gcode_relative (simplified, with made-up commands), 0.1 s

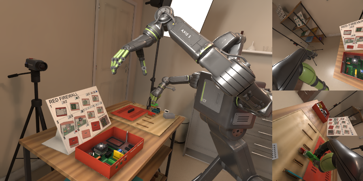R 193 -559 119, 21 -16 -97, 70 71 4, 5, tips 15 36 124, 23 56 125, 6 55 125, -10 43 56, -22 42 51. L 577 119 479, 0 0 -100, -100 0 0, 96, tips 15 12 123, 21 -106 124, 4 -106 125, -13 -107 122, -28 -104 102. Base. Camera 708 723 568, -25 -93 -25, -97 23 11

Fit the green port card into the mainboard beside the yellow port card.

T1 G91 G1 X11.9 Y17.5 Z10.5 A0.0 B0.0 C0.5 S0.0
T2 G91 G1 X-0.3 Y0.1 Z0.1
